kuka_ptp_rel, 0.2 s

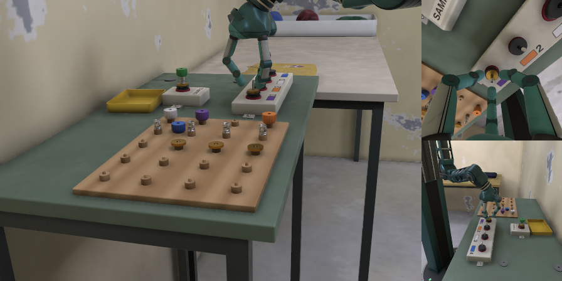R joints 22 0 104 31 -78 130, 419 -80 70, 0 0 -100, -88 -48 0, 33, tips 0 -25 152, 21 12 153, -21 12 153. Torso joints 828. Base. Camera -68 785 292, 54 -77 -34, -83 -56 -4

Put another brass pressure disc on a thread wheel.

PTP_REL {A1 -3.07, A2 -0.30, A3 5.14, A4 -0.86, A5 -3.60, A6 3.27}
GRIP(33.0)
